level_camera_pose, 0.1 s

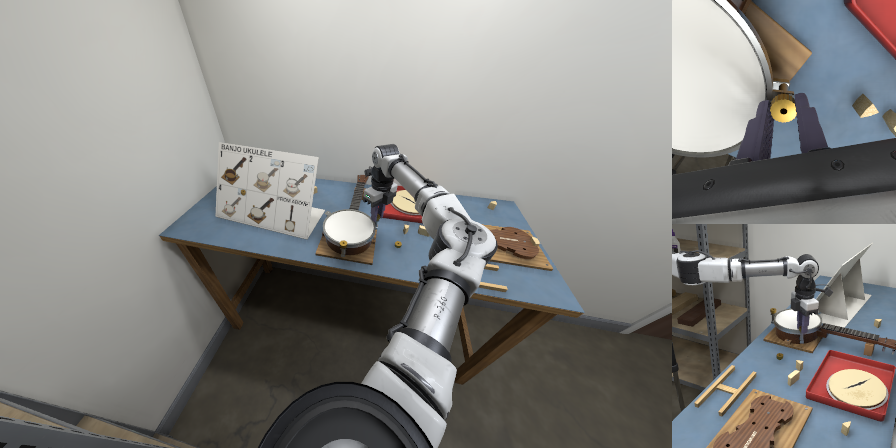R 148 509 624, 1 100 -1, 80 0 60, 23. Base. Camera 603, 0 66 75, 100 0 0
R537627406501600499580500560023 B500500500

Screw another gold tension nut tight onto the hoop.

R537627406501600499600499510000
